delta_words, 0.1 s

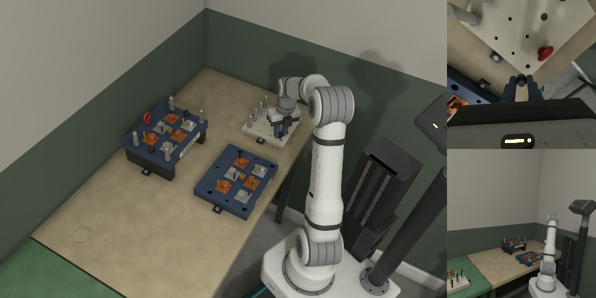R 255 1072 1060, 1 100 1, 95 -1 30, 21. Base. Camera 1142, 3 74 67, 100 -4 0

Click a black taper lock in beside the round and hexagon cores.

R left 25 up 20 near 36 tipnear 1 ccw 5 close 21 B500500500
